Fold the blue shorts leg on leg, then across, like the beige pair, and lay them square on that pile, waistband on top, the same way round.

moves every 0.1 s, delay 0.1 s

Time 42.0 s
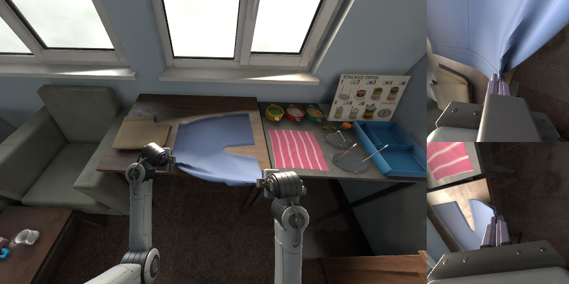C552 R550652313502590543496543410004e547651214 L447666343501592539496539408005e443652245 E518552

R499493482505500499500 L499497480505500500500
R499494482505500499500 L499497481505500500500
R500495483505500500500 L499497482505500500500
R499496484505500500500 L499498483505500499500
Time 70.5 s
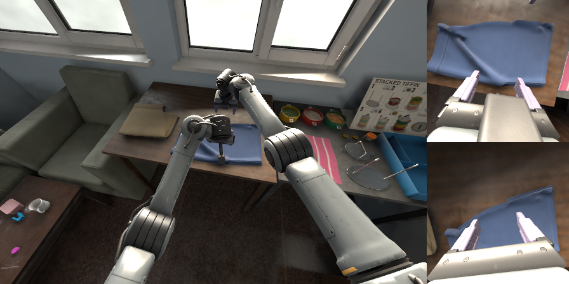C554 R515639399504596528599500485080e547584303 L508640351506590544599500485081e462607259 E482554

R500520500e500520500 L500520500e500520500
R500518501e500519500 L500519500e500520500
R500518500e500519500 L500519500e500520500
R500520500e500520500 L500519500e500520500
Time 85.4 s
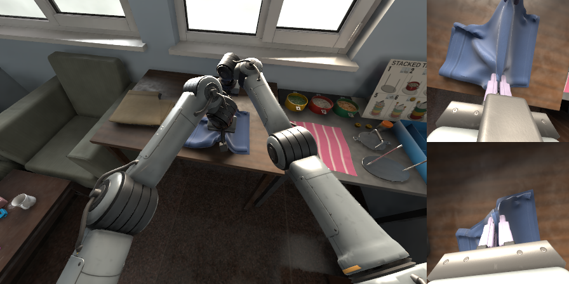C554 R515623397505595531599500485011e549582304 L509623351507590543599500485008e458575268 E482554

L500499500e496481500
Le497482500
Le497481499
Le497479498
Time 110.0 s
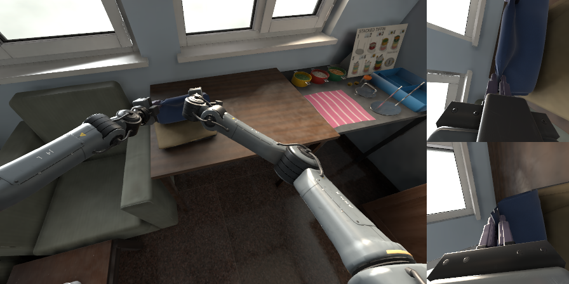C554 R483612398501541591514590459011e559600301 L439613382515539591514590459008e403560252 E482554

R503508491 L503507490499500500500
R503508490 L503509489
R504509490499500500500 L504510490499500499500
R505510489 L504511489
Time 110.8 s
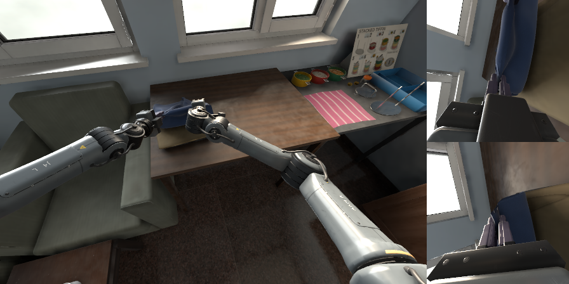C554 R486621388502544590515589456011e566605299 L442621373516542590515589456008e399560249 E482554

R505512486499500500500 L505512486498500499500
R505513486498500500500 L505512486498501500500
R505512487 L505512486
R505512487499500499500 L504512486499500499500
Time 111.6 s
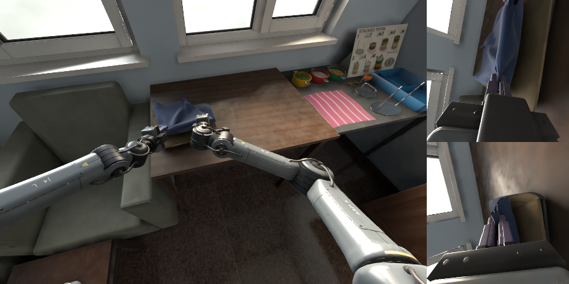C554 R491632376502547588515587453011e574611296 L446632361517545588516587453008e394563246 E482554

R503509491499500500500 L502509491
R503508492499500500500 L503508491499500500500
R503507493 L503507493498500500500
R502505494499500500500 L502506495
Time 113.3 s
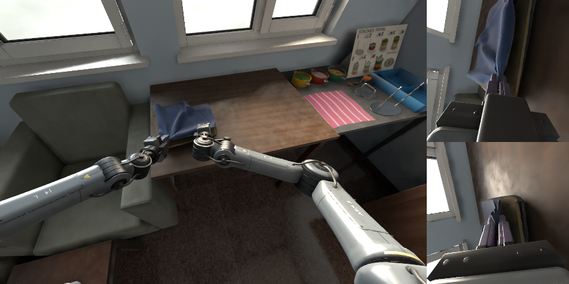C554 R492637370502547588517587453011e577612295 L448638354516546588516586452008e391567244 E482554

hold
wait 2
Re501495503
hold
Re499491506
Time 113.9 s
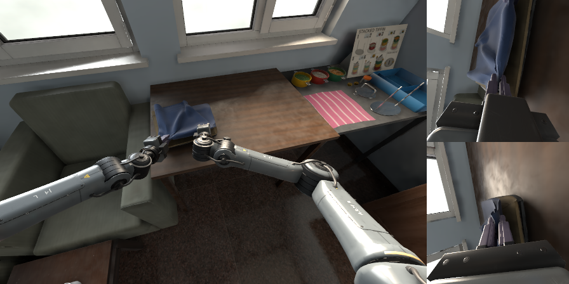C554 R492637370502547588517587453011e577611296 L448637354516545588516586452008e391566244 E482554

Re497489507
Re496490506
Re495491505
Re494488507
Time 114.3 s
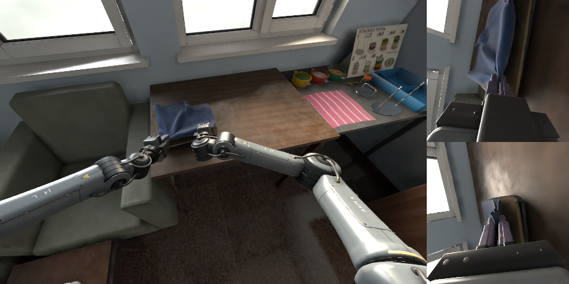C554 R492637370502547588517587453011e576606298 L448637354516545588516586452008e391566243 E482554

Re492488506
Re491486507
Re490483507
Re490482507
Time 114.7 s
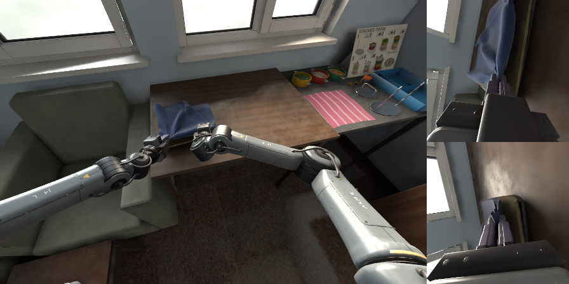C554 R492637370502547588517587453011e573600301 L448637354516545588516586452008e391566244 E482554

Re489480507
Re488477507
Re488475507
Re487473506
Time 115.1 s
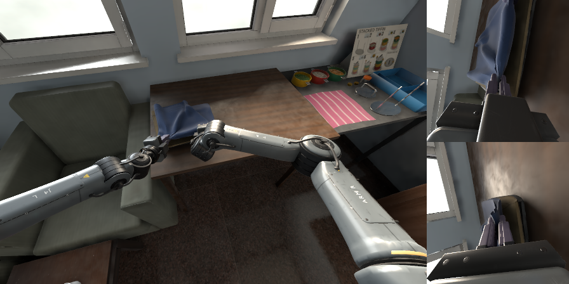C554 R492637370502547588517587453011e569591304 L448637354516545588516586452008e391566244 E482554

Re486471505
Re485470503
R499500499e483469502
Re482468500
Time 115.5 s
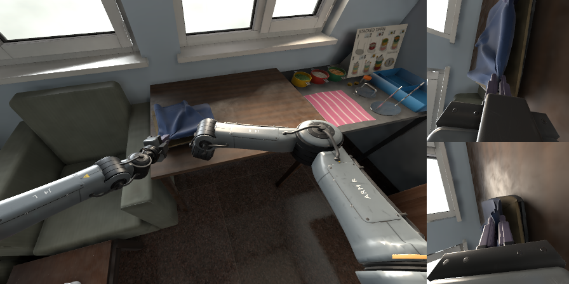C554 R492637370502547588517587453011e563578306 L448637354516545588516586452008e391566244 E482554

R500500499500500501517e486473499 L500500499500500500521
L500499499
R501501497 L499499498
R500500495 L499498495
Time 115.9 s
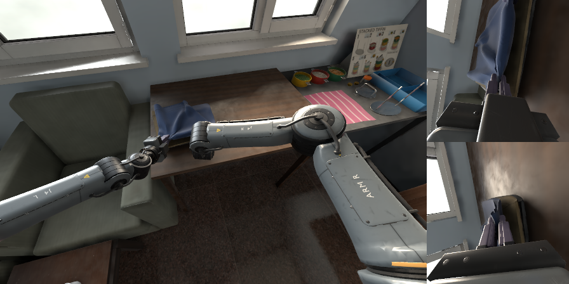C554 R492637370502547588516587454018e557568306 L448637354516545588516586452008e391566243 E482554

R500500493 L498500492
R499499491e496497500 L498499491
R500499490e496496499 L498498491
R499498489e497499499 L498498490
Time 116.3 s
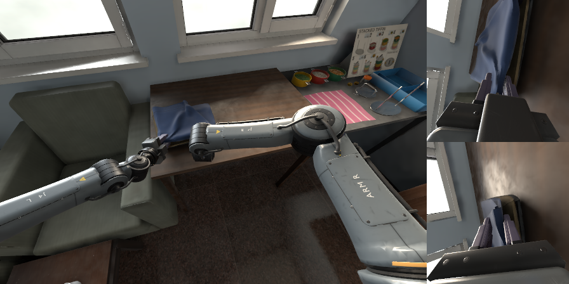C554 R492637367502547588516587453028e557568306 L447636351516545588516586452029e389566242 E482554

R500497488e498502500 L498498488
R500496487e495496499 L497497487
R499496486e491491498 L497496486
R499495486e488486497 L497495486
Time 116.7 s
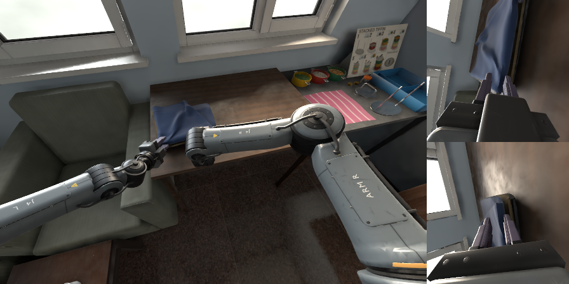C554 R492635361502547588516587453028e556567305 L446635346516545588516586452029e386564238 E482554

R500494485e488484497 L497494485e488505484
R500491485e487479495 L497492485e486507482
R499490484e483472492 L497490484e489500484
R499488484e481468489 L497487485e490493486
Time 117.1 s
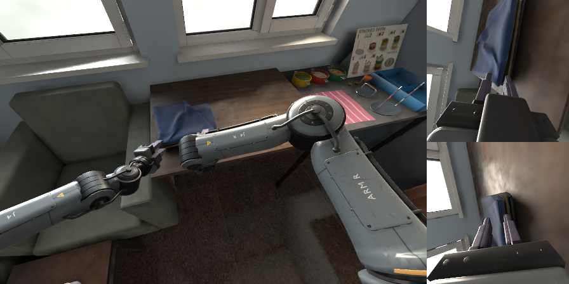C554 R492632355501547588516587453028e550559304 L445632339516545588516586452029e381565232 E482554

R499485484e483468488 L497486485e491492486
R500484485e485470487 L497485486e492492485
R500483486e488471487 L497483486e492491485
R500481487e491473487 L498481487e493490485
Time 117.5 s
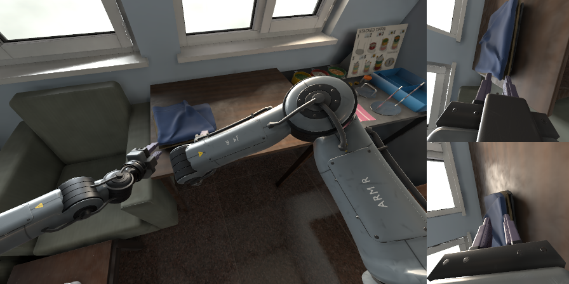C554 R491626348501547588516587453028e543546299 L443626332516545588516587452029e378562226 E482554

R500480487e493473486 L498479488e494489485
R500479488e493473484 L498479489e494490486
R500480490e494473483 L498480490e495490487
R499482491e494475483 L498482491e496491488
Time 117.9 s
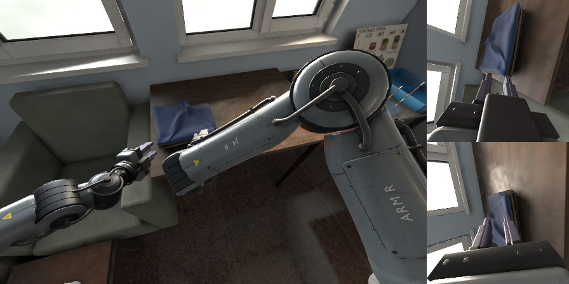C554 R492617342502547588516587453028e540533292 L442617327516545588516586452029e375558219 E482554

R500487494e496481487 L499487494e498493492
R500494497 Le499497497
L500498500
hold
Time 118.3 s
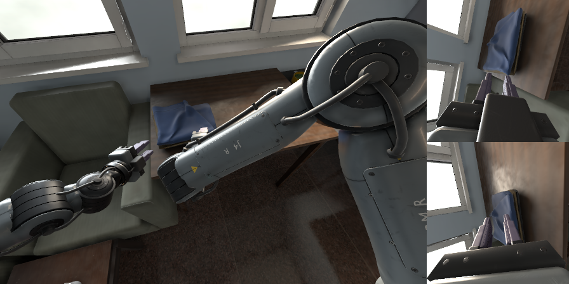C554 R491612339502547588516587453028e538526287 L442612324516545588516586452029e374555216 E482554

L500500500
R500498500500500501508 L500499500501500500508
R500495500e500493495 L500496500
R500493500500500500520e498489491 L500493499500500499519
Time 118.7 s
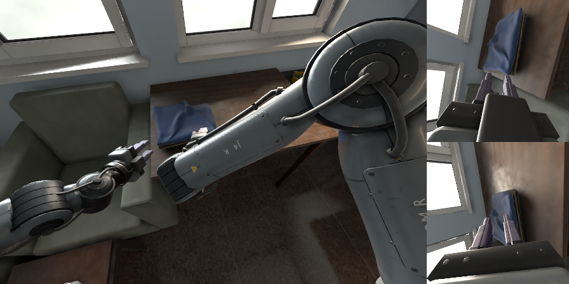C554 R491612339501547588516587453028e538526287 L442612324516545588516587453029e374556216 E482554

R500491499e498488490 L499491499
R500490498500500500522e500488490 L498490499500500500533
R501489499e500488490 L499489499
R501489499500500500514e501488490 L500489498500500500519
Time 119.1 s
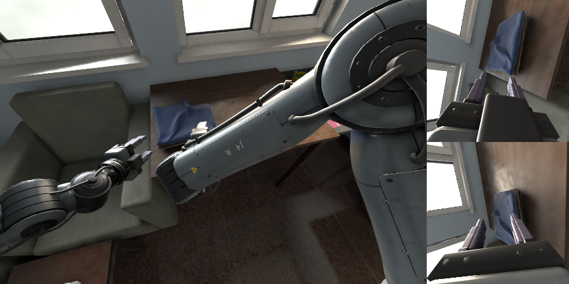C554 R491608339501547588515587453061e538520283 L441608324517545588517587453056e374554214 E482554

R500488499e501488489 L500488498
R500489499500500500512e502489491 L499489499500500500512
R500489499 L499489499
R501490499500500500508 L499491499500500500508
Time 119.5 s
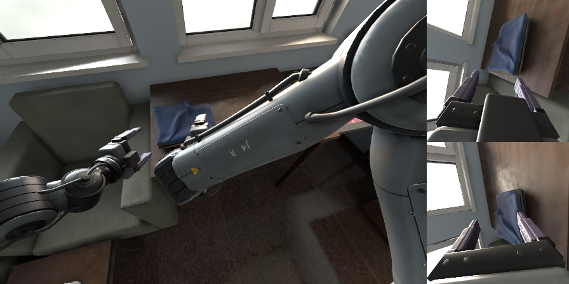C554 R492603338501547588515587453086e538515278 L441603323517544588516587453086e373552213 E482554

R501493499 L499493499
R500495500 L500495500
L500497500
hold
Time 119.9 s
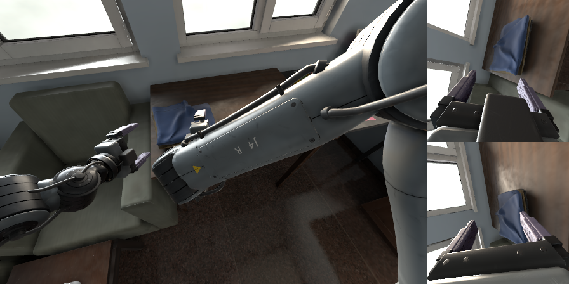C554 R492600338501547588515587453094e540513278 L441600323517545588516587453094e373550212 E482554

hold
hold
hold
hold
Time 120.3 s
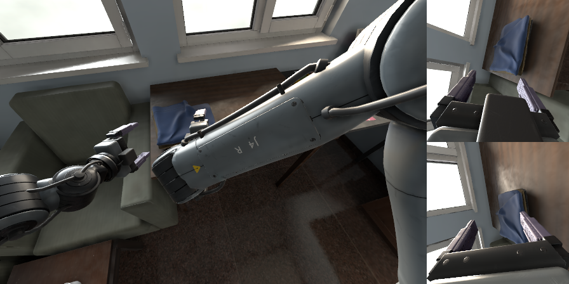C554 R492600338501547588515587453094e540513278 L441599323517544588516587453094e373550212 E482554

hold
hold
hold
hold
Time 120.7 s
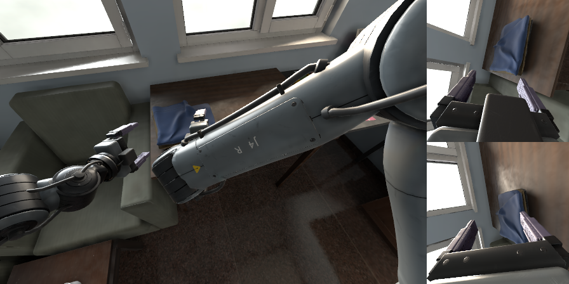C554 R492600338501547588515587453094e540513278 L441599323517544588516587453094e373550212 E482554

done
